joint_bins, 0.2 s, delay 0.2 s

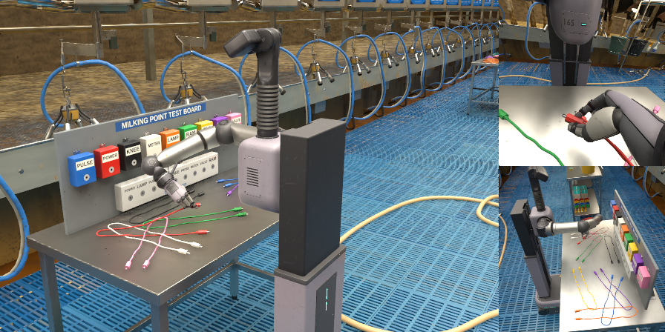R joints 93 11 69 78 135 102 108, 359 -8 888, -27 -57 -78, -86 51 -7, 4, tips 14 28 105, 14 50 105, 5 38 53, -8 36 47. Torso joints 736. Base. Camera -728 1193 1530, 55 -78 -30, -82 -58 0

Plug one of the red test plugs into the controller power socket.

151 108 108 135 121 122 86 0 128 128 128 128 128 128 128 128 128 128 128 128 127 128 128 128
